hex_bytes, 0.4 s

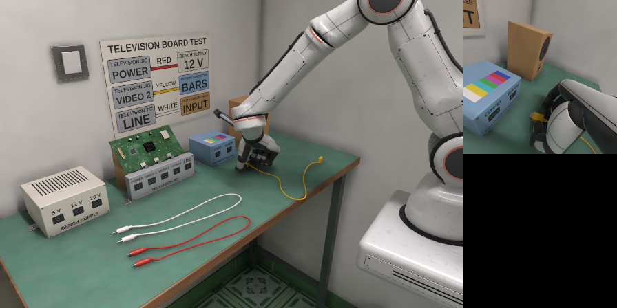R 53 510 1011, -24 95 19, 63 0 78, 6, tips 25 47 154, 26 83 157, 9 64 88, -14 61 79, -31 59 72. Base. Camera 508, 0 41 91, 100 0 0

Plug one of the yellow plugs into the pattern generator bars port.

800800800800800800EC57FF7BC8037FE83A805800800800800800800800800800800800800
